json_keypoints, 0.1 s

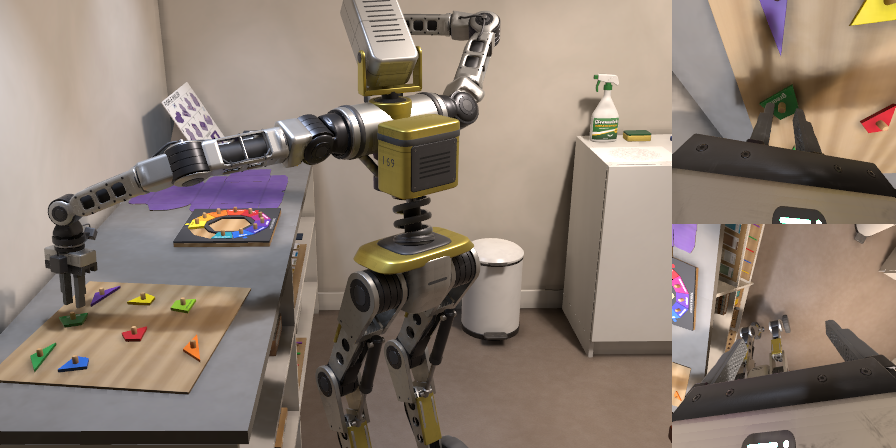R 394 -249 355, 0 0 -100, 0 -100 0, 110. L 211 760 56, -4 8 -100, -88 -47 0, 28. Base. Camera -1405 1116 794, 78 -51 -35, -56 -83 -3
{"right": {"points": [393.9, -249.0, 475.0, 394.0, -184.0, 355.0, 393.9, -314.0, 355.0]}, "left": {"points": [216.8, 749.8, 175.6, 190.4, 748.3, 56.2, 232.4, 770.7, 56.1]}, "base": [0.0, 0.0, 0.000]}

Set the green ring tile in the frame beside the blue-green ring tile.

{"right": {"points": [394.0, -249.0, 474.9, 394.0, -184.1, 354.9, 394.0, -314.1, 355.0]}, "left": {"points": [214.4, 756.9, 169.7, 187.8, 756.1, 50.3, 229.8, 778.5, 50.3]}}
